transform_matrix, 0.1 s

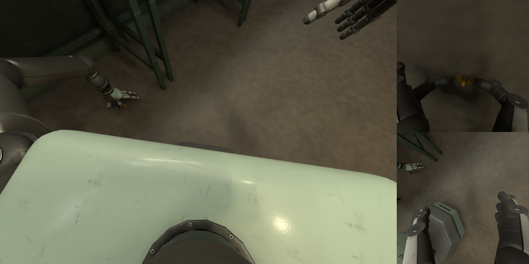R 514 -253 545, 15 38 -91, 42 -86 -29, 126, tips 0 -75 145, 23 74 147, 0 74 147, -23 74 147. L 488 547 24, 1 -1 -100, -74 67 -1, 47, tips 0 33 129, 23 -102 129, 0 -32 131, -23 -102 129. Base. Head 9 69. Camera 108 9 747, 35 5 -93, 15 -99 0
right matrix: 0.893 0.424 0.152 0.514 0.342 -0.858 0.383 -0.253 0.293 -0.290 -0.911 0.545; gripper: 0.126; thumb: 0.000 -0.075 0.145; index: 0.023 0.074 0.147; middle: 0.000 0.074 0.147; ring: -0.023 0.074 0.147
left matrix: -0.673 -0.739 0.009 0.488 -0.739 0.673 -0.007 0.547 -0.001 -0.011 -1.000 0.024; gripper: 0.047; thumb: 0.000 0.033 0.129; index: 0.023 -0.102 0.129; middle: 0.000 -0.032 0.131; ring: -0.023 -0.102 0.129
base: 0.000 0.000 0.000
head: 0.149 1.202

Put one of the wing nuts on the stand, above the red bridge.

right matrix: 0.893 0.424 0.151 0.514 0.342 -0.857 0.385 -0.253 0.292 -0.292 -0.911 0.545
left matrix: -0.686 -0.727 0.007 0.490 -0.727 0.686 0.001 0.554 -0.006 -0.004 -1.000 0.007; gripper: 0.048; thumb: 0.000 0.034 0.129; ring: -0.023 -0.103 0.129
